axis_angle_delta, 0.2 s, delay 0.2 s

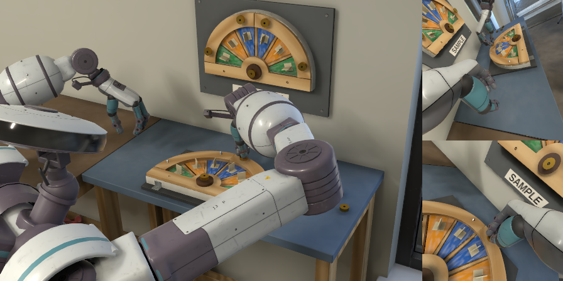R 810 211 917, 1 2 -100, 73 69 3, 0, tips 15 52 152, 33 63 154, 9 77 154. L 600 525 949, 1 1 -100, -74 68 0, 32, tips 22 -32 154, 34 -84 155, 9 -84 155. Camera -111 -924 1755, 51 72 -48, 80 -60 -5

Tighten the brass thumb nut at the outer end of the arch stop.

right position: 0.2 -0.2 -0.2; rotation: -0.06 0.04 -1.00 7.0; thumb: 0.9 2.6 -1.1; index: -0.3 -1.2 -0.6; middle: -0.1 -1.5 -0.6
left position: 0.1 0.0 0.0; gripper: 3.2; thumb: 0.0 0.0 0.0; index: 0.0 0.1 0.1
